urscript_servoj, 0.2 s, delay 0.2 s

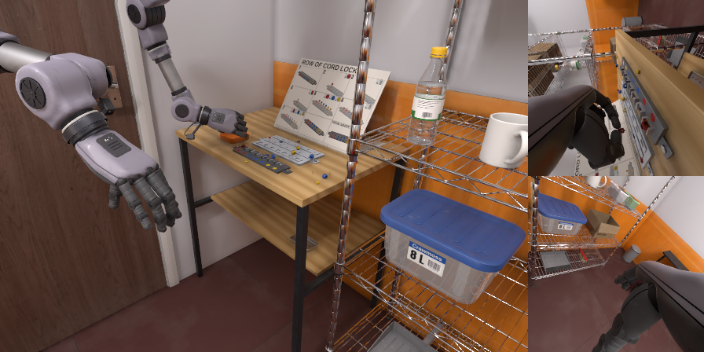R joints -58 0 137 0 -42 0, 167 -270 969, 0 0 -100, 100 0 0, 96, tips 15 -12 123, 26 105 124, 5 106 125, -16 106 122, -40 102 103. L joints -56 16 78 -140 -49 109, 69 383 863, 42 75 -51, -90 42 -13, 0, tips 15 -37 109, 21 -53 110, 5 -44 67, -12 -41 59, -28 -39 53. Torso joints 638. Base. Camera 524 -649 1273, -31 83 -45, 94 34 -1
servoj([-1.0098, 0.0000, 2.3926, 0.0000, -0.7379, 0.0006]) # right
rq_move(0) # right
set_thumb([0.015, -0.012, 0.123]) # right
set_index([0.026, 0.105, 0.124]) # right
set_middle([0.005, 0.106, 0.125]) # right
set_ring([-0.016, 0.106, 0.122]) # right
set_little([-0.040, 0.102, 0.103]) # right
servoj([-0.9834, 0.2833, 1.3593, -2.4445, -0.8570, 1.9082]) # left
rq_move(255) # left
set_thumb([0.015, -0.037, 0.109]) # left
set_index([0.021, -0.053, 0.110]) # left
set_middle([0.005, -0.044, 0.067]) # left
set_ring([-0.012, -0.041, 0.059]) # left
set_little([-0.028, -0.039, 0.053]) # left
set_torso([0.638])
set_base([0.000, 0.000, 0.0000])

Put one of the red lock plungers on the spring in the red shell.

servoj([-1.0098, -0.0014, 2.3926, -0.0004, -0.7375, -0.0005]) # right
servoj([-0.9853, 0.2862, 1.3574, -2.4540, -0.8551, 1.9206]) # left
set_thumb([0.016, -0.040, 0.107]) # left
set_index([0.021, -0.050, 0.108]) # left
set_middle([0.005, -0.044, 0.068]) # left
set_ring([-0.012, -0.041, 0.060]) # left
set_little([-0.028, -0.039, 0.054]) # left
set_base([0.000, 0.000, -0.0003])
